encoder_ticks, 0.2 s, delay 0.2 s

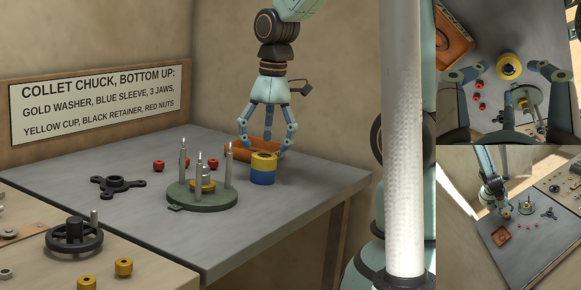R joints 13 -4 128 4 45 -136, 307 -72 95, 0 1 -100, -49 87 1, 74, tips 0 -45 147, 39 22 147, -39 22 147. Torso joints 192. Base. Camera -313 936 434, 57 -77 -29, -79 -61 6
2200,2007,3507,2095,2564,504,74,0,-45,147,39,22,147,-39,22,147,192,0,0,2048

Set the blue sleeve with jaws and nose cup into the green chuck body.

2197,2016,3514,2094,2546,505,74,0,-45,147,39,23,147,-39,22,147,192,0,0,2048
